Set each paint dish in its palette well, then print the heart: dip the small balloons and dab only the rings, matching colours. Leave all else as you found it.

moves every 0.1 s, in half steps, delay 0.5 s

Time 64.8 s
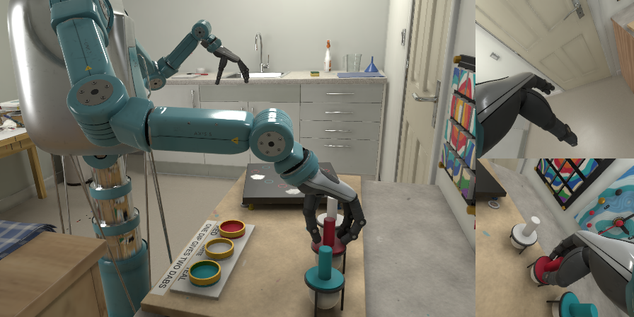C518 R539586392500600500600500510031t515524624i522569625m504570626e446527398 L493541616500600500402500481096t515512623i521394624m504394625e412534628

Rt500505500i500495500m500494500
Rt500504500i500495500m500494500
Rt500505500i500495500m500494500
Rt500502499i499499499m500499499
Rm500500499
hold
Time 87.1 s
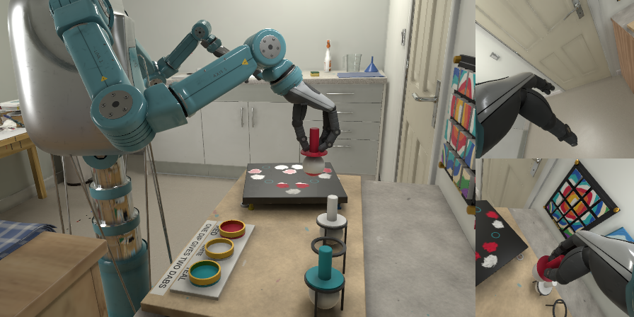C518 R539555429500600500600500510015t515531624i521562625m504561625e452532405 L493542616500600500402500481096t515512623i521394624m504394625e412534628

R498550420
R498562441
R501570462
R499570483
R501566496
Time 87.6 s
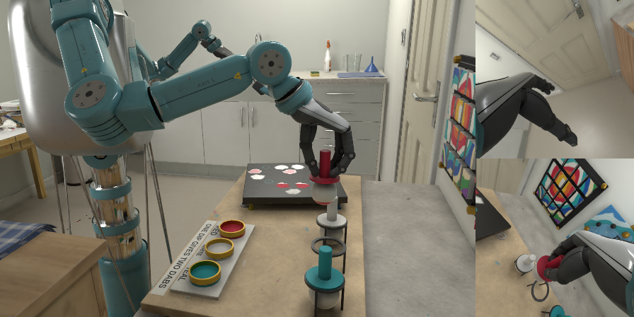C518 R539560403500600501600500510015t515531624i521562625m504561625e446527398 L493542616500600500402500481096t515512623i521394624m504394625e412534628

R500556500
R500544500
R500528500
R499518502
hold
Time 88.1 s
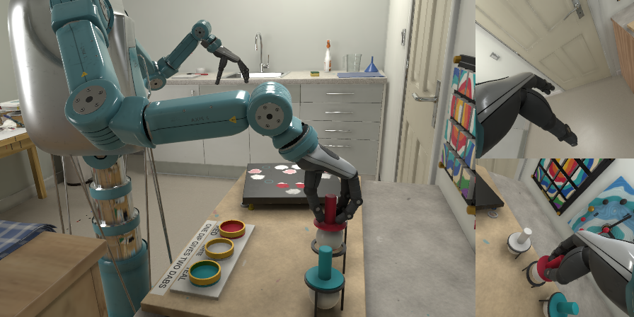C518 R539577392500600501600500510015t515531624i521562625m504561625e445529399 L493542616500600500402500481096t515512623i521394624m504394625e412534628

R500502500
hold
hold
R500500500
Rt500501500
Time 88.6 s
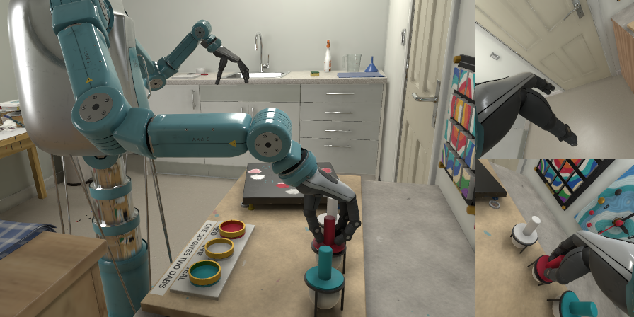C518 R539586392500600500600500510015t515531624i521562625m504561625e445532402 L493541616500600500402500481096t515512623i521394624m504394625e412534628

R500498500t500499500i500499500
Ri500501500m500501500
R500496500t500498500i500502500m500502500
R500496500t500498500i500503500m500503500
R500494500t500496500i500504500m500505500
Rt500495500i500506500m500507500
Ri500505500m500506500
Rt500497500
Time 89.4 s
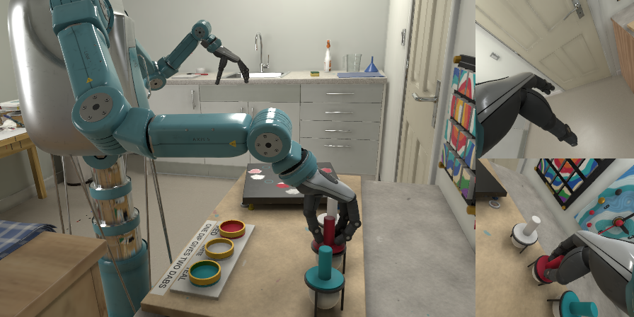C518 R539585392500600500600500510016t515530624i521562625m504561625e445532402 L493542616500600500402500481096t515512623i521394624m504394625e412534628

hold
hold
R500484500
R500466500
R500446500
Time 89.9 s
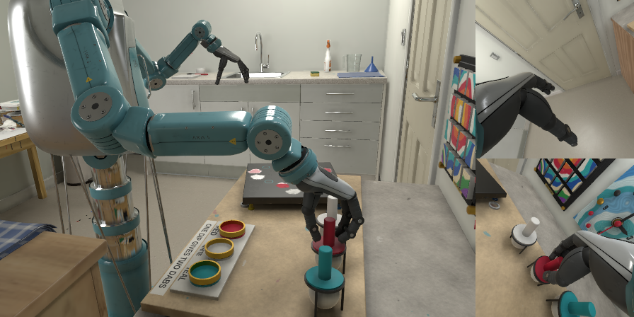C518 R539584392500600500600500510028t515525624i521568625m504569625e445532402 L493542616500600500402500481096t515512623i521394624m504394625e412534628

R499436497
R497444486
R491464470
R485484447
R479496426
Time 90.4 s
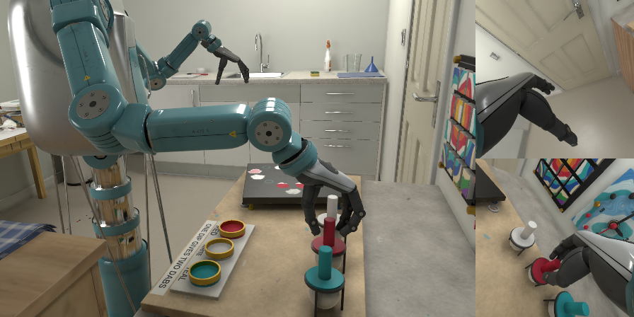C518 R539580392500600500600500510031t515524624i521569625m504570625e445531401 L493542616500600500402500481096t515512623i521394624m504394625e412534628

R478504421
R480508425
R484510444
R490508465
R495504482
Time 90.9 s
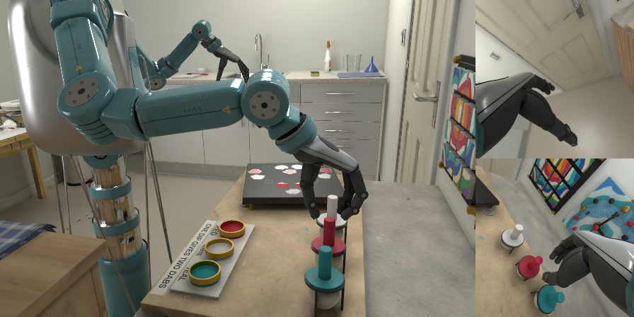C518 R537570384500600500600500510031t515524624i521569625m504570625e444526396 L493542616500600500402500481096t515512623i521394624m504394625e412534628

hold
hold
hold
R501512503
R501526503
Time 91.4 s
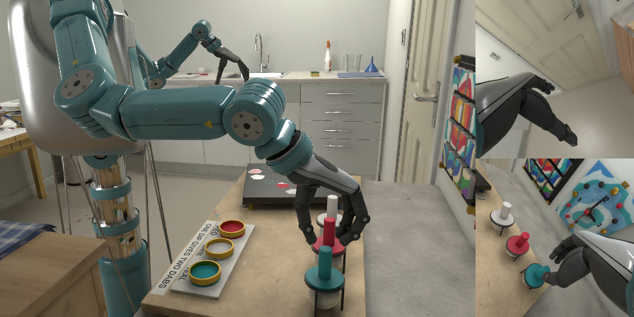C518 R532572369500600500600500510031t515524624i521569625m504570625e444523394 L493542616500600500402500481096t515512623i521394624m504394625e412534628

R501544503
R500554500
R499550502
R500538500
R500524500
R500514500
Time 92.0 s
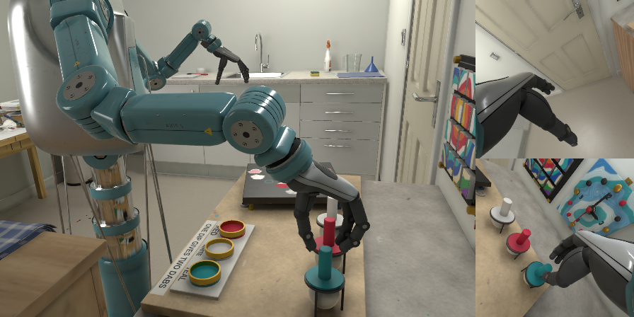C518 R532575369500600500600500510031t515524624i521569625m504570625e445523395 L493542616500600500402500481096t515512623i521394624m504394625e412534628

hold
R500502500
Rt500503500i500497500m500497500
Rt500506500i500495500m500495500
Ri500495500m500495500
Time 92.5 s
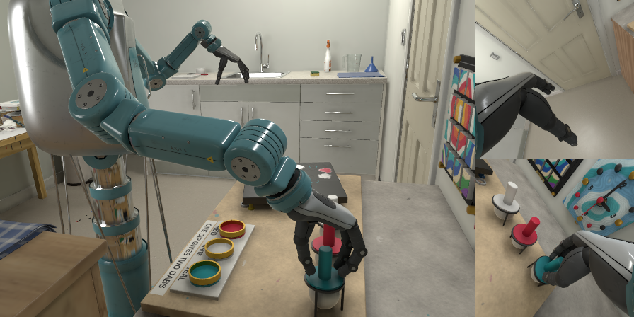C518 R532585369500600500600500510031t515524624i521569625m504570625e447526398 L493541616500600500402500481096t515512623i521394624m504394625e412534628

Rt500505500i500495500m500495500
Rt500504500i500495500m500495500
Rt500504500i500495500m500495500
Rt500499500i500499500m500495500
Rm500495500
Rt500502499i500498499m500500499
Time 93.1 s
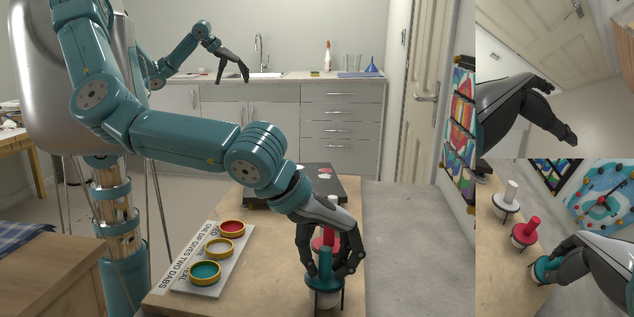C518 R532586369500600500600500510022t515528624i521565625m504566625e448527399 L493542616500600500402500481096t515512623i521394624m504394625e412534628

hold
hold
hold
R502486501
R503470499
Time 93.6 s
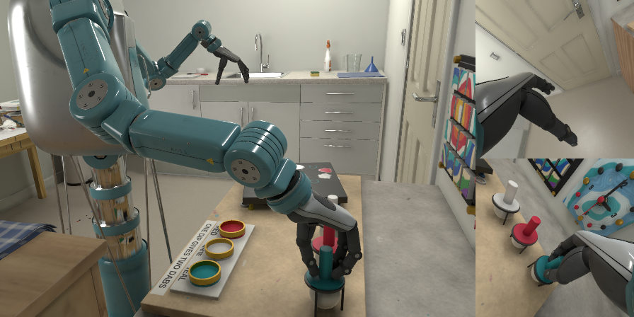C518 R532586369500600500600500510016t515529625i521561626m504559626e447527399 L493542616500600500402500481096t515512623i521394624m504394625e412534628

R503452499
R497442501
R482444505
R465454513
R438468524
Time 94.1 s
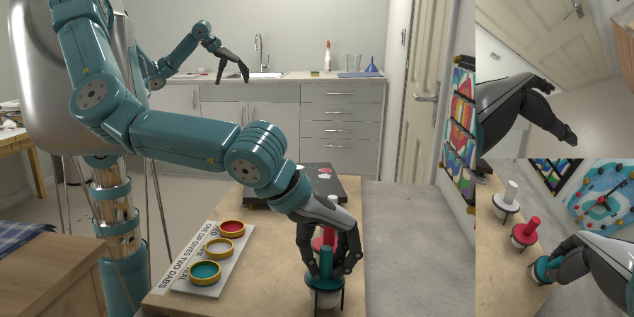C518 R532585369500600500600500510015t515530624i521561625m504560625e447526398 L493542616500600500402500481096t515512623i521394624m504394625e412534628

R416478533e401518490
R400490539e390530503
R391496541
R390504540
R391506538
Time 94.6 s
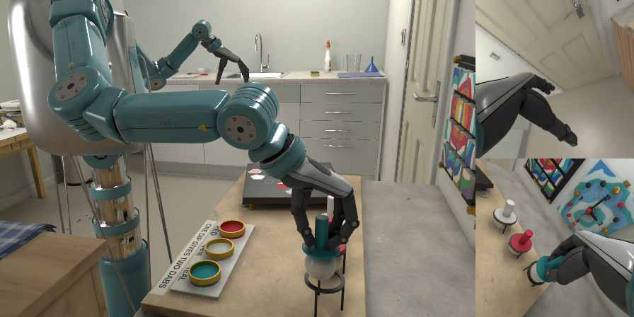C518 R529572371500600500600500509015t515530624i521561625m504560625e440524393 L493542616500600500402500481096t515512623i521394624m504394625e412534628

R399512536
R411516532
R436520524
R458520516
R481514507
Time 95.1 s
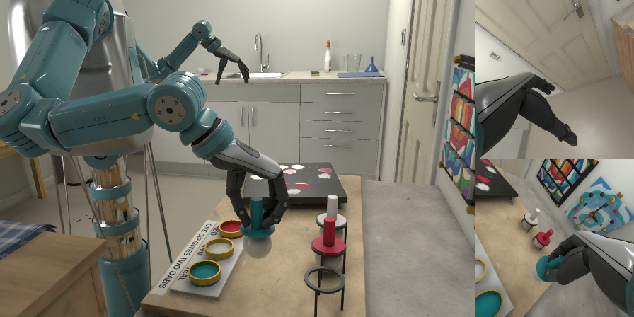C518 R504569380501600499600500509015t515530624i521561625m504560625e412530394 L493542616500600500402500481096t515512623i521394624m504394625e412534628

hold
hold
hold
R501510503
R499524504
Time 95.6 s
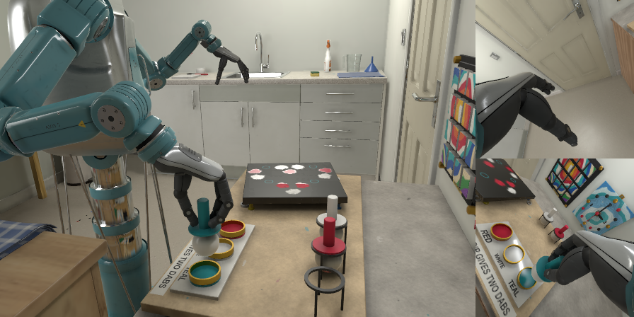C518 R484573387500600500600500509015t515530624i521561625m504560625e393534403 L493541616500600500402500481096t515512623i521394624m504394625e412534628

R498536503
R499542502
R500538500
R500528500
R500514500
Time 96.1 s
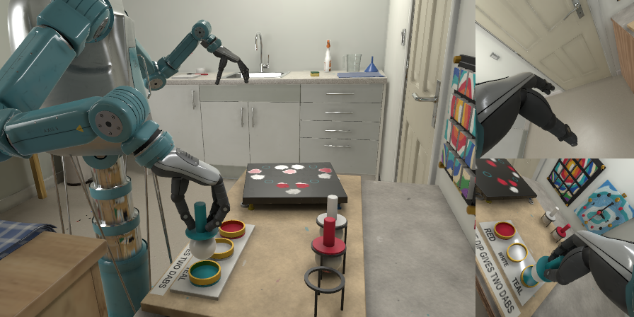C518 R483575388500600500600500510015t515530624i521561625m504560625e392534404 L493541616500600500402500481096t515512623i521394624m504394625e412534628

hold
R500502500
hold
hold
R500486500
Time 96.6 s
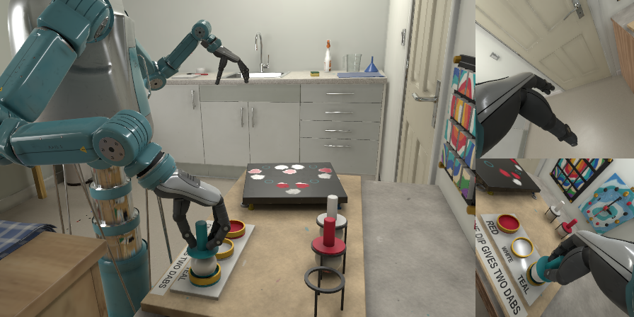C518 R483584388500600500600500509015t515531624i521561625m504560625e392537407 L493542616500600500402500481096t515512623i521394624m504394625e412534628

R501474503
R506470516
R511476534
R518480563
R525484586
R531486602
R533488609
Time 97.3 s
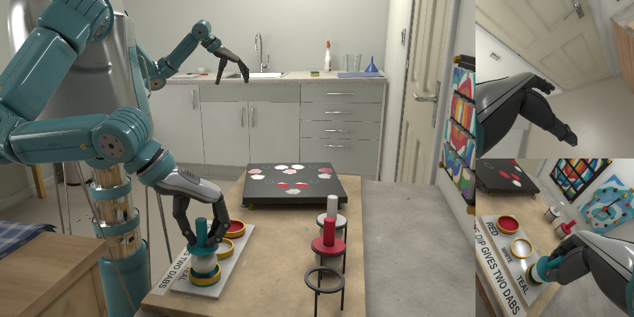C518 R483581388500600500600500510015t515531624i521561625m504560625e392536406 L493542616500600500402500481096t515512623i521394624m504394625e412534628

R533490609e538534525
R533492609e545538530
R532492610e551538532
R532492610e559536534
R532492610e562534541
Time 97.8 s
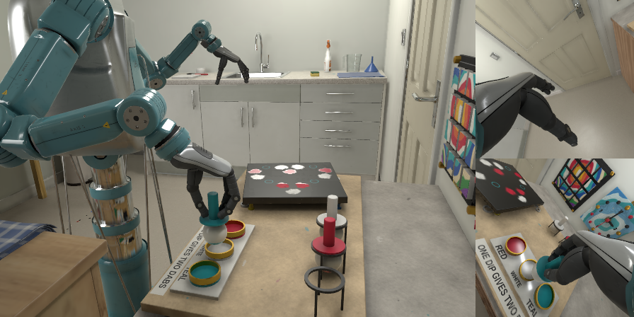C518 R488576406500600500600500509015t515531624i521561625m504560625e394539408 L493542616500600500402500481096t515512623i521394624m504394625e412534628

R533492609e566534549
R533492609
R532492610
R534492611
R534494611
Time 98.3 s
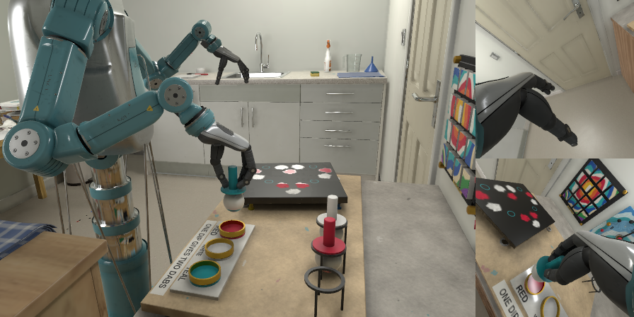C518 R497574434500600500600500509015t515531624i521561625m504560625e407548416 L493542616500600500402500481096t515512623i521394624m504394625e412534628

R533494609
R532494610e563502564
R532496610e569494551
R532498608e573484539
R530500599e571480530
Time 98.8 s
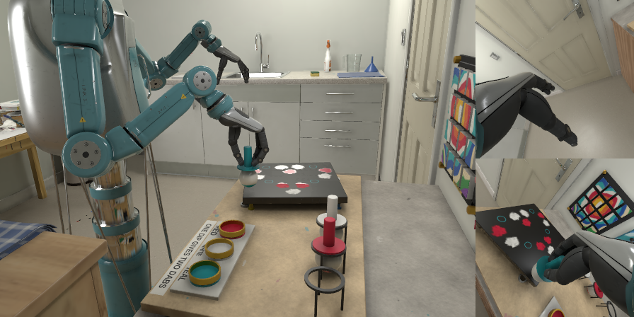C518 R506572463500600500600500509015t515531624i521561625m504560625e424556431 L493542616500600500402500481096t515512623i521394624m504394625e412534628

R526502587e567476523
R518508563e550480512
R512512539e532484502
R505522518e511494495
R501530506
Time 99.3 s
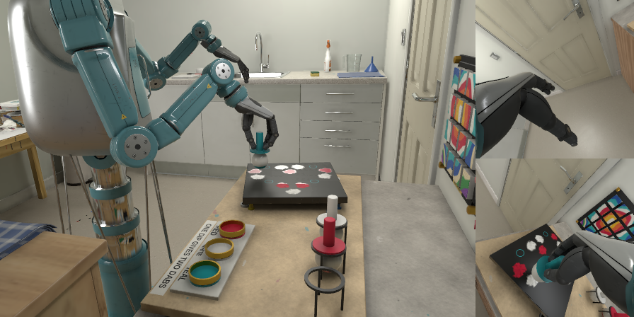C518 R514571492500600499600500509015t515531624i521561625m504560625e442556446 L493542616500600500402500481096t515512623i521394624m504394625e412534628

R500528500
R498520499
hold
R499504497
R501492498
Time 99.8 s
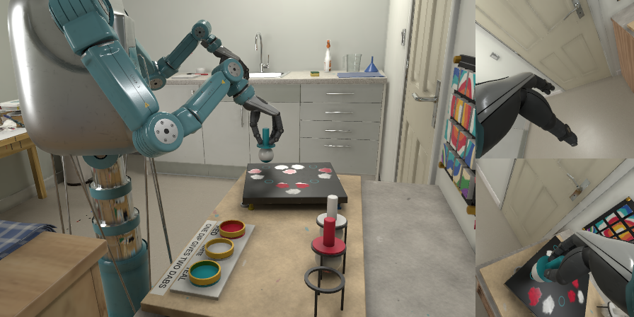C518 R519573507500600500600500509015t515531624i521561625m504560625e454552450 L493541616500600500402500481096t515512623i521394624m504394625e412534628

R501478496
R501470484
R500474464
R499484432
R500490409
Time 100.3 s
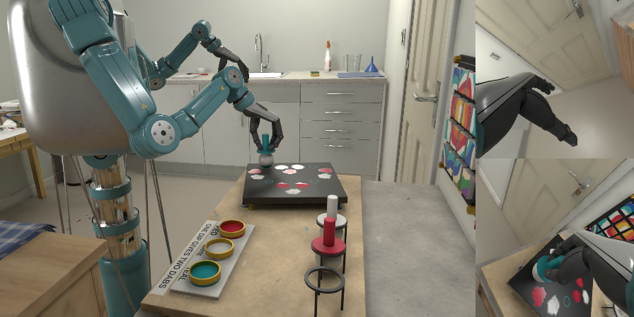C518 R519577507500600500600500510014t515531624i521560625m504560625e452552449 L493541616500600500402500481096t515512623i521394624m504394625e412534628

R500494402
R500498409
R499504432
R500512457
R502522479
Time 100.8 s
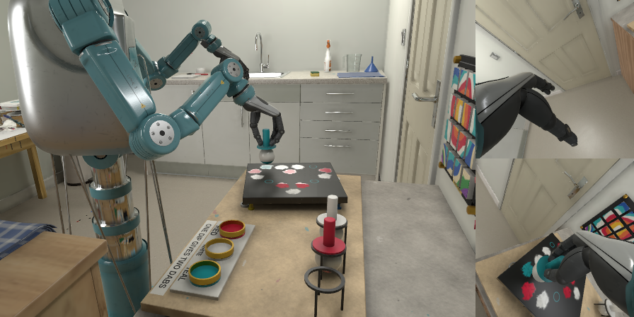C518 R519572499500600500600500510015t515531624i521561625m504560625e452552444 L493542616500600500402500481096t515512623i521394624m504394625e412534628

R502530494
R500528500
R499520502
R499510502
hold
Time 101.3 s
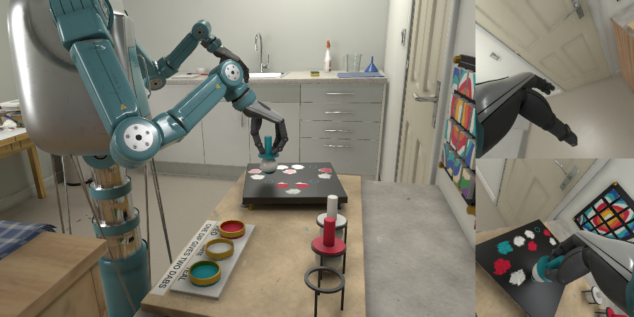C518 R519572479500600500600500510015t515531624i521561625m504560625e446550428 L493541616500600500402500481096t515512623i521394624m504394625e412534628

hold
R500490500
R498476496
R494472484
R486480467
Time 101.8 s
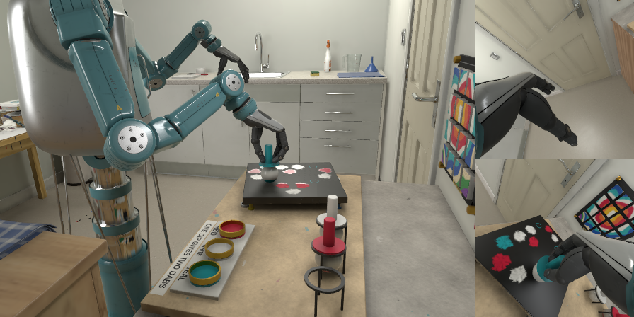C518 R519577479500600500600500510015t515531624i521561625m504560625e444551428 L493541616500600500402500481096t515512623i521394624m504394625e412534628

R477488441e473482443
R468492419
R462496402
R460500397
R459500396
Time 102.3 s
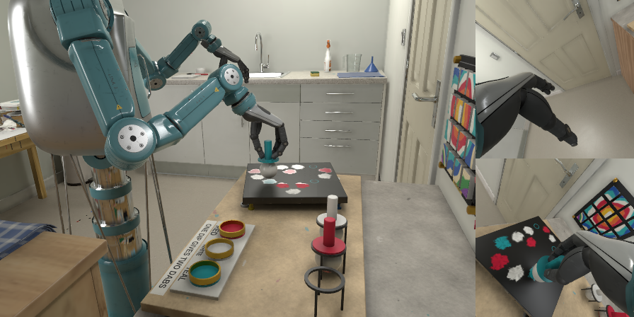C518 R518573476500600500600500510015t515531624i521561625m504560625e445550427 L493542616500600500402500481096t515512623i521394624m504394625e412534628

R459500396
R460502397
R460502397
R459504396e416452471
R459504396e417460483
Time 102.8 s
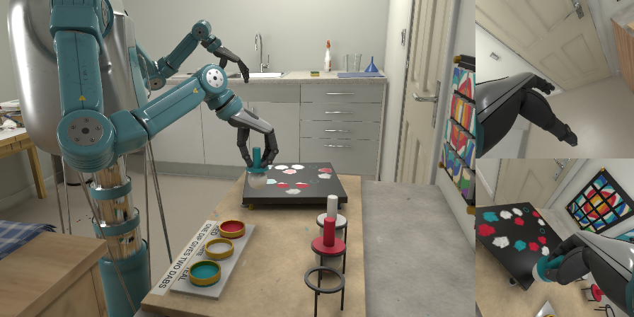C518 R509572453500600500600500510015t515531624i521561625m504560625e432543408 L493542616500600500402500481096t515512623i521394624m504394625e412534628

R457504395
R458506393
R460508394
R460508397e452480507
R464508406e461500515
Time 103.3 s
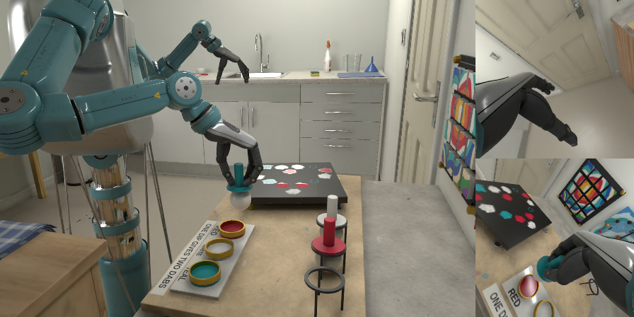C518 R498572426500600501600500510015t515531624i521561625m504560625e411528393 L493542616500600500402500481096t515512623i521394624m504394625e412534628

R468512419e472514520
R476516438e486524522
R485522461
R492532483
R498538496
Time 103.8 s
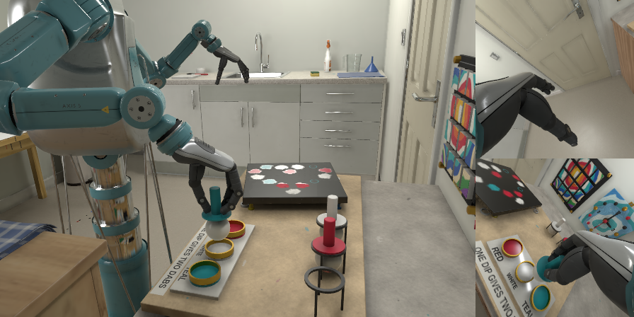C518 R488574399500600500600500510015t515531624i521561625m504560625e394519392 L493541616500600500402500481096t515512623i521394624m504394625e412534628

R500534500
R500524500
hold
hold
hold
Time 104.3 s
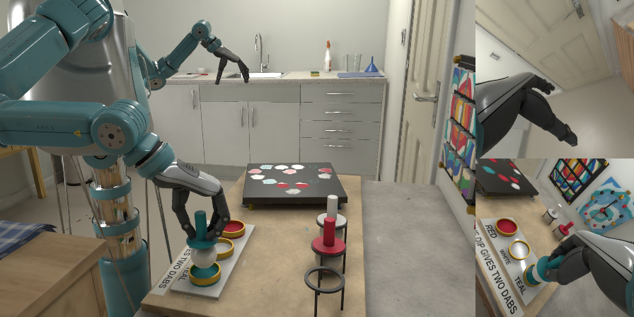C518 R483580388500600500600500510015t515531624i521561625m504560625e390523396 L493541616500600500402500481096t515512623i521394624m504394625e412534628

R500486500
R502472501
R509470516
R519476532
R534482557
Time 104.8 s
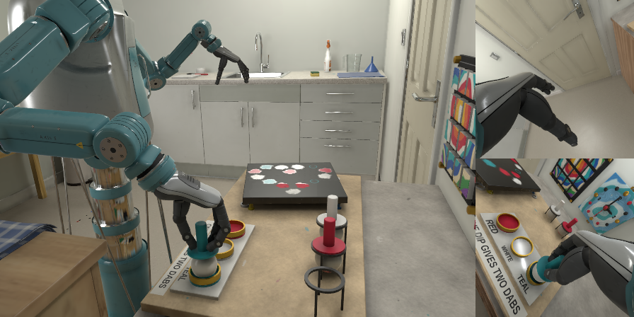C518 R483584388500600500600500510015t515531624i521561625m504560625e390525397 L493542616500600500402500481096t515512623i521394624m504394625e412534628

R547486577
R554488591
R558488596
R559490599
R559490599
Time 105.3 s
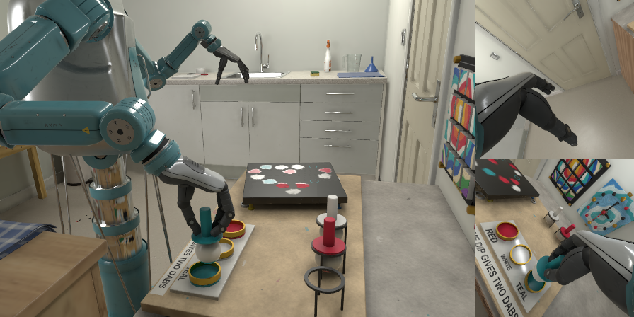C518 R486578392500600500600500510015t515531624i521561625m504560625e391524396 L493541616500600500402500481096t515512623i521394624m504394625e412534628

R559492599
R559492599
R559492599
R559492599e589542550
R559492599
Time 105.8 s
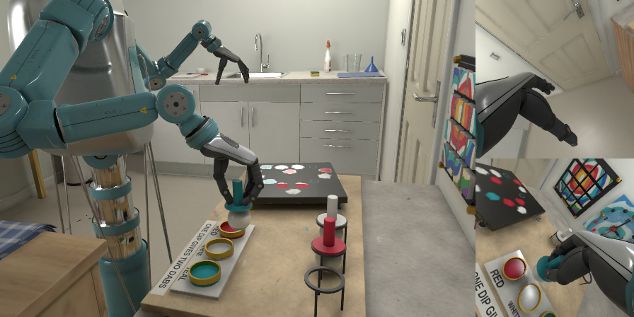C518 R500575416500600500600500509015t515531624i521561625m504560625e405530396 L493541616500600500402500481096t515512623i521394624m504394625e412534628

R559492599
R560492598
R559494599
R559494599
R559494599
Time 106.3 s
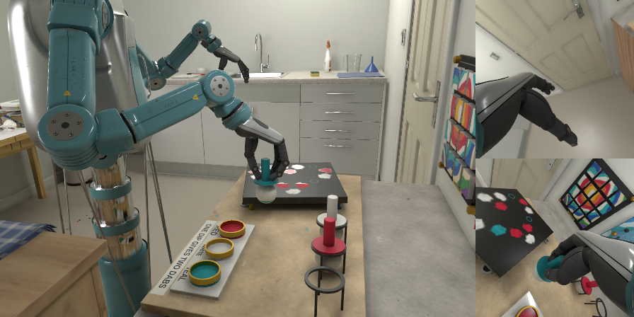C518 R516573442500600500600500509015t515531624i521561625m504560625e428539403 L493541616500600500402500481096t515512623i521394624m504394625e412534628

R559494599
R559494599
R559496599
R558496596
R554498589e549470574
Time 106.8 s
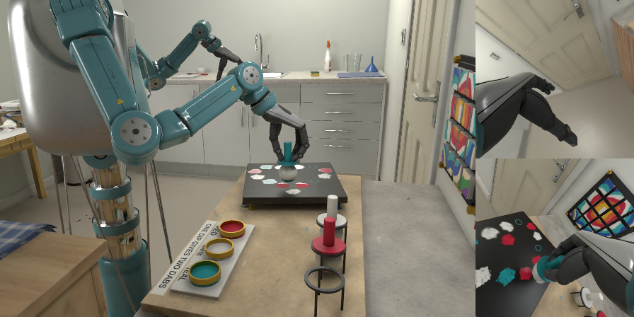C518 R531572468500600500600500509015t515531624i521561625m504560625e449546423 L493541616500600500402500481096t515512623i521394624m504394625e412534628

R544502578e546464554
R533508555e533470537
R523514534
R511524517
R504530505
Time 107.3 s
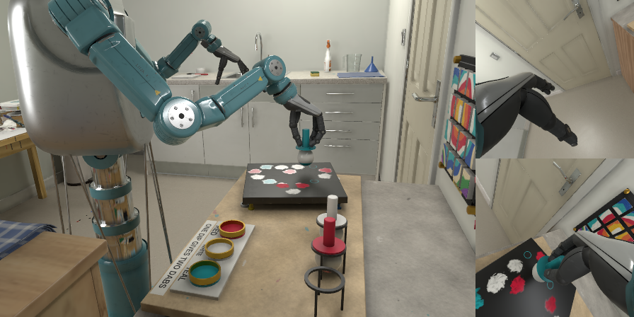C518 R547571494499600500600501510015t515531624i521561625m504560625e466543446 L493542616500600500402500481096t515512623i521394624m504394625e412534628

R498528499
R498520499
hold
R500504500
R501492498
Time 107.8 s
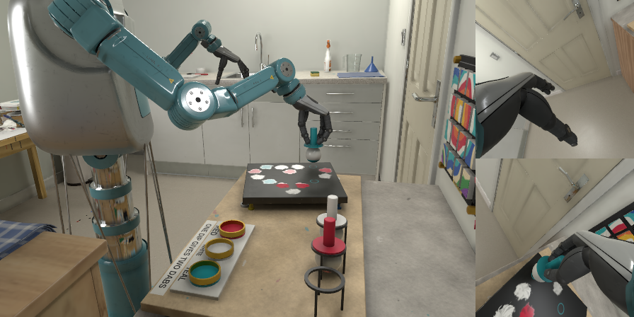C518 R553574505500600500600500510015t515531624i521561625m504560625e473537456 L493542616500600500402500481096t515512623i521394624m504394625e412534628

R501478496
R498470482e507494476
R494476462e503498459
R489484433
R485490411
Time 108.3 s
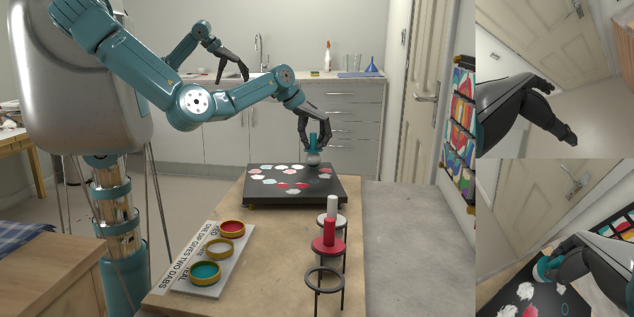C518 R553577505500600500600500510015t515531624i521561625m504560625e472538457 L493541616500600500402500481096t515512623i521394624m504394625e412534628

R483494402
R485498411
R489504433
R494512458
R497522479
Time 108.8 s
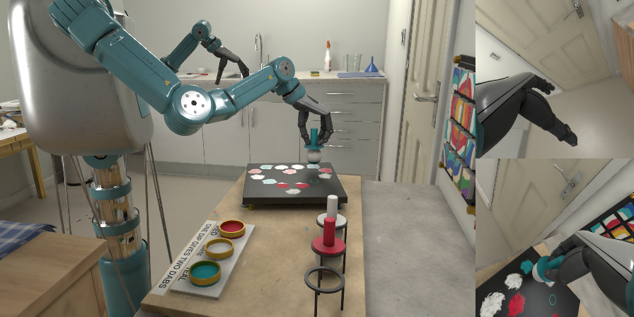C518 R552572495500600500600500510015t515531624i521561625m504560625e472538449 L493542616500600500402500481096t515512623i521394624m504394625e412534628

R499530494
R500528500
R500520500
R500510500
hold
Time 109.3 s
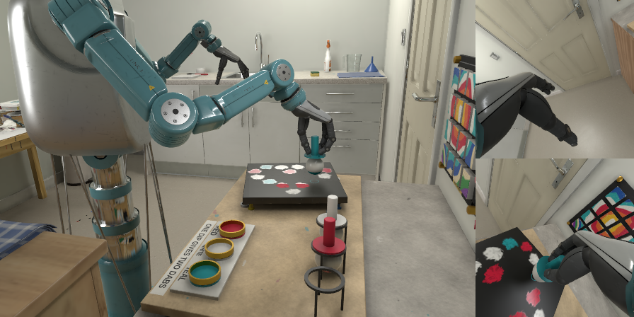C518 R549573477500600500600500510015t515531624i521561625m504560625e466540434 L493541616500600500402500481096t515512623i521394624m504394625e412534628

hold
R500490500
R499476497
R497470483
R494474465
R490476436
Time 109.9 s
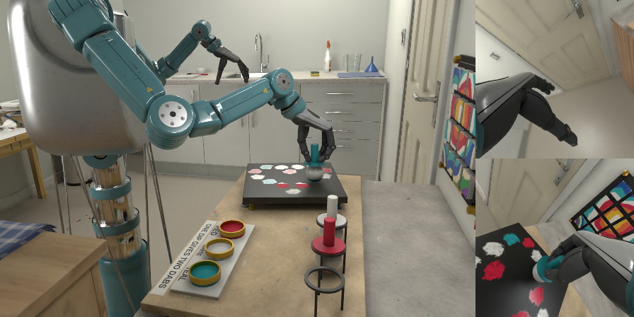C518 R549577477500600500600500510015t515531624i521560625m504560625e465541434 L492541616500600500402500481096t515512623i521394624m504394625e412534628

R487476412
R484476398
R483474392
R484472391e467466423
R484472391
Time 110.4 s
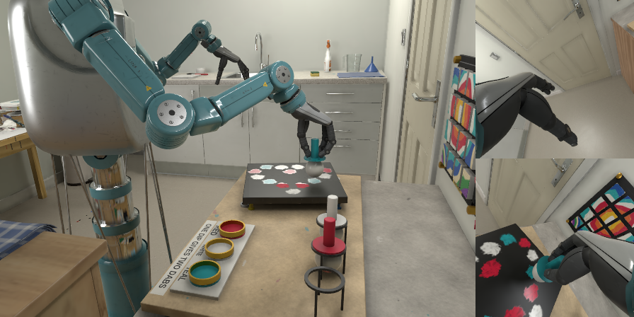C518 R548572473500600500600500510015t515531624i521561625m504560625e465540431 L493542616500600500402500481096t515512623i521394624m504394625e412534628

R485470392
R484470394
R483470392
R483470392
R484474391
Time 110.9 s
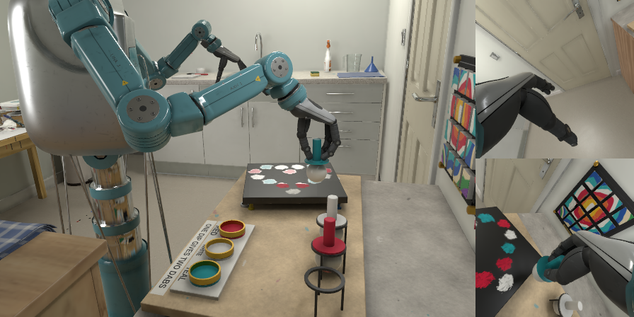C518 R544566447500600500600500510015t515531624i521561625m504560625e457535412 L493542616500600500402500481096t515512623i521394624m504394625e412534628

R484478391
R482486390
R482494390
R482508390
R484520391
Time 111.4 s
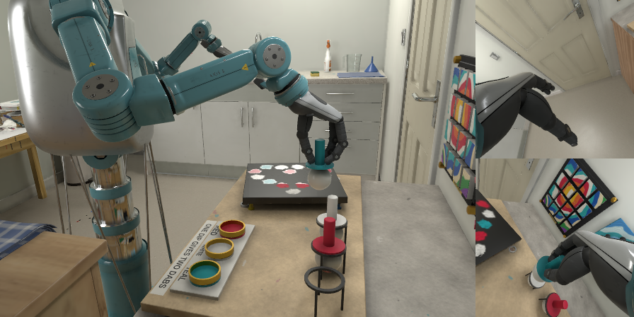C518 R540558419500600500600500510015t515531624i521561625m504560625e448524397 L493542616500600500402500481096t515512623i521394624m504394625e412534628

R485536399
R488552413
R492574437497500501500
R493588460
R496586481
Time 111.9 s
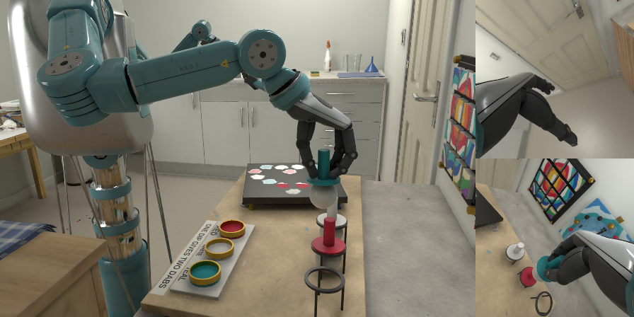C518 R535555390500600501600500510015t515531624i521561625m504560625e441516389 L493541616500600500402500481096t515512623i521394624m504394625e412534628

R500572493
R500556500
R499544502
R500530500
R500518500
